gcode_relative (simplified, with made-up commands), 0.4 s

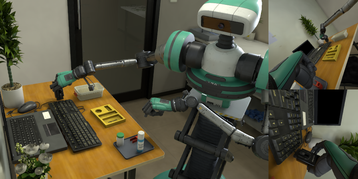R 312 -777 91, -13 -75 -65, 98 -21 5, 40, tips 15 19 124, 23 74 125, 6 74 126, -10 43 55, -22 42 51. L 287 -230 112, 20 -49 -85, -31 79 -53, 0, tips 21 -44 80, 17 -47 124, 6 -44 74, -10 -41 66, -22 -38 60. Base. Camera 1193 248 760, -76 -46 -45, -54 84 5

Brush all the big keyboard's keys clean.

T1 G91 G1 X37.7 Y73.3 Z0.0 A-1.4 B0.3 C0.5 S25.6
